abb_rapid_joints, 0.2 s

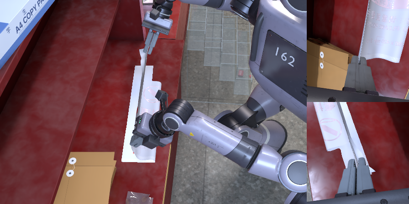R joints -46 31 67 127 81 -81 118, 246 -501 110, 59 14 -79, 60 -74 31, 6. L joints 66 -16 -68 60 46 -64 113, 500 -215 114, 34 -51 -79, -57 56 -60, 2. Torso joints 16. Camera 757 307 968, -34 -54 -77, -80 60 -7
T_ROB_R: MoveAbsJ [-46.1,31.0,67.1,127.0,80.9,-81.5,117.9], vmax, fine, tool0;
T_ROB_R: g_MoveTo 5.9;
T_ROB_L: MoveAbsJ [65.5,-16.4,-68.1,59.9,46.5,-64.1,112.5], vmax, fine, tool0;
T_ROB_L: g_MoveTo 1.5;
Set_torso [16.3];

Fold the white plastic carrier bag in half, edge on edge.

T_ROB_R: MoveAbsJ [-45.7,31.5,65.9,126.6,79.1,-80.6,118.3], vmax, fine, tool0;
T_ROB_R: g_MoveTo 0.0;
T_ROB_L: MoveAbsJ [66.1,-16.6,-69.8,58.4,47.1,-61.4,112.7], vmax, fine, tool0;
T_ROB_L: g_MoveTo 0.0;
Set_torso [15.2];
